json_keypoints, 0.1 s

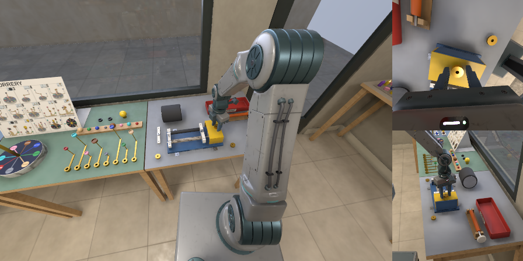R 504 55 95, 0 0 -100, -85 -52 1, 37. Base. Camera -1 152 695, 62 1 -79, 2 -100 0
{"arm": {"points": [504.1, 55.7, 214.8, 527.9, 70.0, 94.7, 479.4, 40.5, 95.0]}, "base": [0.0, 0.0, 0.000]}

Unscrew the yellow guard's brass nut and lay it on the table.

{"arm": {"points": [503.1, 55.5, 215.2, 531.5, 56.1, 95.2, 474.7, 54.3, 95.2]}, "base": [-0.2, 0.0, 0.000]}
